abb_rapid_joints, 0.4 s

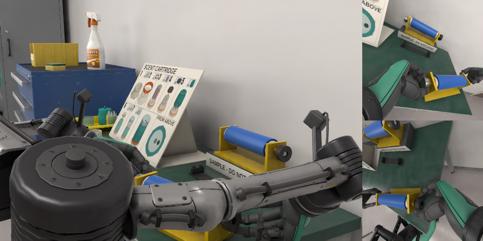R joints 30 69 -11 73 114 -91 26, 463 -411 56, -39 85 -37, 72 3 -69, 34, tips 16 21 124, 24 69 125, 6 70 125, -10 42 56, -22 42 51. L joints 59 27 -74 118 16 -50 119, 454 -158 59, -4 -87 -50, -98 -5 17, 24, tips 14 -26 124, 20 -65 126, 3 -64 126, -12 -58 122, -27 -60 109. Torso joints 149. Base. Camera 5 -769 342, 67 72 -20, 73 -68 0
T_ROB_R: MoveAbsJ [29.8,68.8,-10.5,73.0,113.8,-90.7,26.1], vmax, fine, tool0;
T_ROB_R: g_MoveTo 33.7;
T_ROB_R: Set_thumb [16.0,21.0,124.3];
T_ROB_R: Set_index [23.9,69.3,125.0];
T_ROB_R: Set_middle [5.8,70.3,125.3];
T_ROB_R: Set_ring [-9.9,41.8,56.2];
T_ROB_R: Set_little [-21.8,41.7,51.3];
T_ROB_L: MoveAbsJ [59.4,27.5,-73.7,117.5,16.4,-50.1,119.5], vmax, fine, tool0;
T_ROB_L: g_MoveTo 23.9;
T_ROB_L: Set_thumb [14.1,-25.7,124.1];
T_ROB_L: Set_index [20.4,-64.6,126.0];
T_ROB_L: Set_middle [3.5,-64.5,125.5];
T_ROB_L: Set_ring [-12.3,-57.8,121.8];
T_ROB_L: Set_little [-27.2,-59.7,109.2];
Set_torso [148.7];
Set_base [0.0,0.0,0.0];

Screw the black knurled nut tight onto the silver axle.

T_ROB_R: MoveAbsJ [-2.7,61.6,21.4,85.2,122.3,-72.0,-2.1], vmax, fine, tool0;
T_ROB_R: g_MoveTo 43.9;
T_ROB_R: Set_thumb [14.9,16.5,124.4];
T_ROB_R: Set_index [23.9,75.2,125.1];
T_ROB_R: Set_middle [5.8,75.0,125.3];
T_ROB_R: Set_ring [-9.9,40.8,60.1];
T_ROB_R: Set_little [-20.8,39.2,53.8];
T_ROB_L: MoveAbsJ [59.3,27.5,-73.8,117.3,16.4,-49.8,119.4], vmax, fine, tool0;
T_ROB_L: g_MoveTo 8.7;
T_ROB_L: Set_thumb [14.8,-53.8,114.2];
T_ROB_L: Set_index [19.8,-44.5,118.9];
T_ROB_L: Set_middle [4.2,-56.1,122.8];
T_ROB_L: Set_ring [-12.3,-57.7,121.8];
T_ROB_L: Set_little [-27.3,-59.6,109.3];
Set_torso [149.6];
Set_base [0.1,0.0,0.0];
